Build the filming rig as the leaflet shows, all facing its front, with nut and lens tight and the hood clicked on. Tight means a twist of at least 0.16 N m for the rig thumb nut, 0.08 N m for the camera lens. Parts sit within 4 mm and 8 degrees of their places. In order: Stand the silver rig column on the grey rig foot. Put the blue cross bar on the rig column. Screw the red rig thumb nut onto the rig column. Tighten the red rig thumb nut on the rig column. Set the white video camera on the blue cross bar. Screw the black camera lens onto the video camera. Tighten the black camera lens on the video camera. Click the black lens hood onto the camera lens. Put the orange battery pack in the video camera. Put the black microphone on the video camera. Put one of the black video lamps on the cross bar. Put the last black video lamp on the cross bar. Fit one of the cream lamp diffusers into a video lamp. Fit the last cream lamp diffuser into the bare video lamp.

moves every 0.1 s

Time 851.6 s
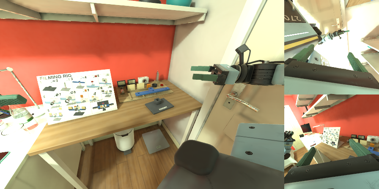C532 R554531347407507536536501593110e630508258 L447531273596507526479460589110e403589211 E457532

hold
L502501499497501502500
L506503497491501504500
L510505495484502507500
L512507492479502510500
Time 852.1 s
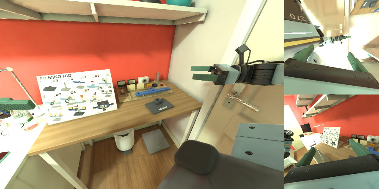C532 R554531347407507536536501593110e630508258 L451533271596519521484475595110e401585211 E457532

L513509490476501512500
L515512489474499513500
L516514489474498514500
L516516488474497515500
L516519486475494516500
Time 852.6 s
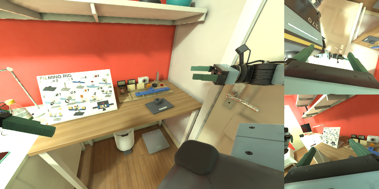C532 R554531347407507536536501593110e630508258 L459541264586550507481519596110e395572212 E457532

L517521485476493517500
L516523485477492517500
L515526485478490518500
L515528485479488518500
L514529484480487518500
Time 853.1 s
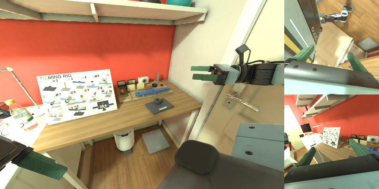C532 R554531347407507536536501593110e630508258 L468555256564576494453546575110e393561213 E457532

L512531484481486519500
L511532485483485520500
L510533486485484520500
L509533486486483520500
L507532486487482521500
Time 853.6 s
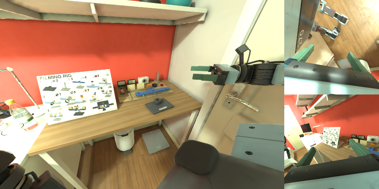C532 R554531347407507536536501593110e630508258 L474573248535592483418539541110e394553217 E457532

L505531487489482521500
L503529489491482521500
L502526490493481521500
L501522492496484518500
L501518494498488514500
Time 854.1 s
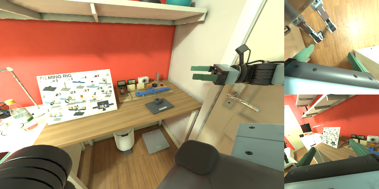C532 R554531347407507536536501593110e630508258 L475588242506597477401508507110e400546225 E457532

L500513495498491509500
L500508497499494506500
L500505499
hold
L500500500500500500500
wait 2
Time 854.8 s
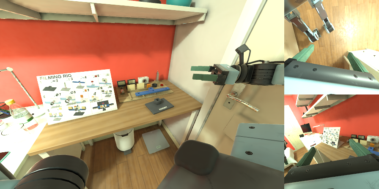C532 R554531347407507536536501593110e630508258 L475591241500597476400500500110e403545228 E457532

B501502499
B505506496
B511511491
B517517486
B522523483
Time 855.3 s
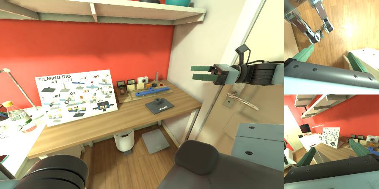C532 R554531347407507536536501593110e630508258 L475591241500597476400500500110e402545228 E457532

B525527480
B528530477
B531532475
B533534474
B533534473
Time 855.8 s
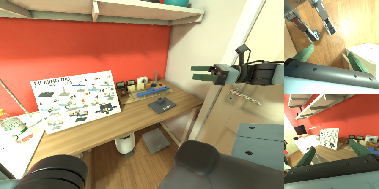C532 R554531347407507536536501593110e630508258 L475591241500597476400500500110e402545228 E457532

B532533473
B530532475
B528529477
B525526480
B521522483
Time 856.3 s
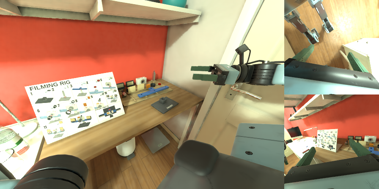C532 R554531347407507536536501593110e631508258 L475591241500597476400500500110e403545228 E457532

B516518487
B511512490
B506506495
B502501497
B502499494
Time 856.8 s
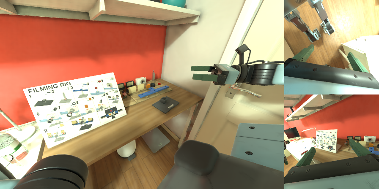C532 R554531347407507536536501593110e631508258 L475591241500597476400500500110e403545228 E457532

B505499488
B509499481
B512499474
B515499467
B517498461
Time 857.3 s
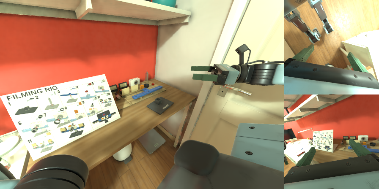C532 R554531347407507536536501593110e630508258 L475591241500597476400500500110e402545228 E457532

B520497455
B522496450
B525496445
B527495440
B528495435
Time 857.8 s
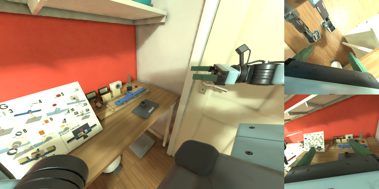C532 R554531347407507536536501593110e630508258 L475591241500597476400500500110e403545228 E457532

B529495432
B531494428
B533493424
B535493422
B535494421
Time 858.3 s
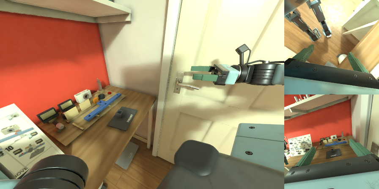C532 R554531347407507536536501593110e630508258 L475591241500597476400500500110e403545228 E457532

B535493419
B536493418
B536493417
B536493417
B536493417
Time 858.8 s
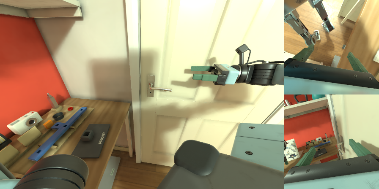C532 R554531347407507536536501593110e631508258 L475591241500597476400500500110e403545228 E457532

B536493419
B535493420
B534493422
B532494426
B531495429
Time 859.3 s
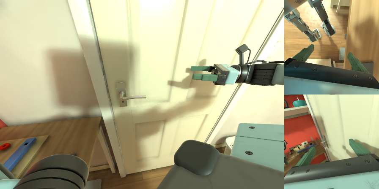C532 R554531347407507536536501593110e630508258 L475591241500597476400500500110e403545228 E457532

B530495432
B528495437
B526495441
B524496445
B521496451
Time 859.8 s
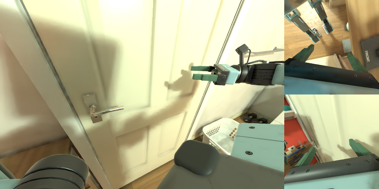C532 R554531347407507536536501593110e630508258 L475591241500597476400500500110e402545228 E457532

B519497457
B516498463
B513498469
B511498475
B508499482
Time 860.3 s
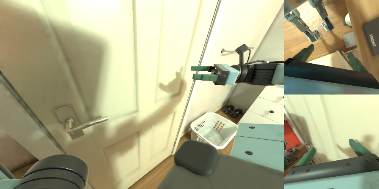C532 R554531347407507536536501593110e630508258 L475591241500597476400500500110e403545228 E457532

B505500489
hold
hold
hold
hold
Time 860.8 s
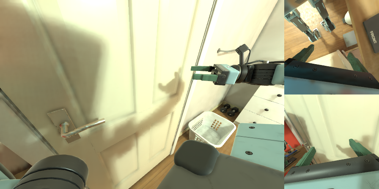C532 R554531347407507536536501593110e630508258 L475591241500597476400500500110e402545228 E457532

hold
hold
R500496500e504505499 L500497500e500498500
R500490499e510508498 L500490500e501494499
R501483499e512505499 L500483500e502487498
R501478499501500500500e511500500 L500478500501500501500e502481497
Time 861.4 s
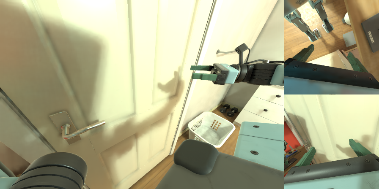C532 R553531348407506536536501593110e633514258 L474591242500597476400500500110e402546229 E457532

R500473500e509496500 L500474500e502478497
R500473500e508493501 L500474500e502477497
R500477500500500501500e507491501 L500478500e502478496
R500480499e507490502 L500480500e502479495
R500479499e507489502 L500478500e502477495
